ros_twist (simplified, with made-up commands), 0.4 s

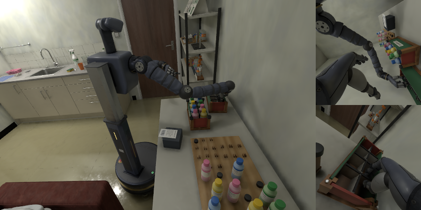R 368 -703 882, 8 3 -100, 96 27 8, 7, tips 15 33 124, 24 55 125, 6 56 126, -10 43 56, -22 42 51. L 387 -333 1074, -4 -96 -28, 98 1 -18, 96, tips 15 12 123, 21 -106 124, 4 -106 125, -13 -107 122, -28 -104 102. Base. Camera -756 -765 1572, 73 42 -54, 42 -90 -13

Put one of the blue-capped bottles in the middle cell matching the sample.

right_twist: {linear: {x: 0.000, y: 0.000, z: 0.000}, angular: {x: 0.00, y: 0.00, z: 0.00}}
right_gripper: {position: 0.041}
right_thumb: {thumb_x: 0.000, thumb_y: -0.023, thumb_z: 0.003}
right_index: {index_x: 0.000, index_y: 0.031, index_z: 0.001}
right_middle: {middle_x: 0.000, middle_y: 0.031, middle_z: 0.001}
right_ring: {ring_x: 0.000, ring_y: -0.003, ring_z: 0.013}
right_little: {little_x: 0.002, little_y: -0.004, little_z: 0.011}
left_twist: {linear: {x: 0.000, y: 0.000, z: 0.000}, angular: {x: 0.00, y: 0.00, z: 0.00}}
left_gripper: {position: 0.096}
left_thumb: {thumb_x: 0.000, thumb_y: 0.000, thumb_z: 0.000}
left_index: {index_x: 0.000, index_y: 0.000, index_z: 0.000}
left_middle: {middle_x: 0.000, middle_y: 0.000, middle_z: 0.000}
left_ring: {ring_x: 0.000, ring_y: 0.000, ring_z: 0.000}
left_little: {little_x: 0.000, little_y: 0.000, little_z: 0.000}
cmd_vel: {linear: {x: 0.000, y: 0.000}, angular: {z: 0.000}}
